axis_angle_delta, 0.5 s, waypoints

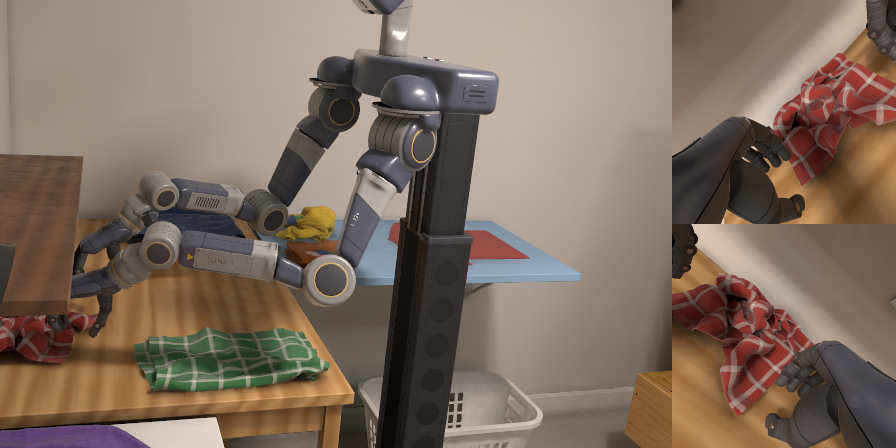R 626 -66 899, 7 0 -100, 100 5 7, 33, tips 15 25 124, 21 72 125, 4 73 125, -12 73 122, -28 75 109. L 660 144 896, 19 -8 -98, -91 36 -21, 40, tips 15 -19 124, 21 -74 125, 4 -74 125, -13 -75 121, -27 -77 109. Base. Camera 658 1499 1493, -32 -91 -27, -95 31 9

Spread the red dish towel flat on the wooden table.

right position: 2.4 2.3 -3.0; rotation: -0.04 0.65 -0.76 4.6; gripper: 3.6; thumb: 0.0 -0.4 0.0; index: 0.0 0.1 0.0; middle: 0.0 0.0 0.0; little: 0.0 0.0 0.0
left position: 3.9 -1.5 -3.0; rotation: 0.00 -0.05 -1.00 8.2; gripper: 4.0; thumb: 0.0 0.0 0.0; index: 0.0 0.0 0.0; middle: 0.0 -0.1 0.0; ring: 0.0 0.1 0.0; little: 0.0 0.0 0.0
base: 0.0 0.0 0.0
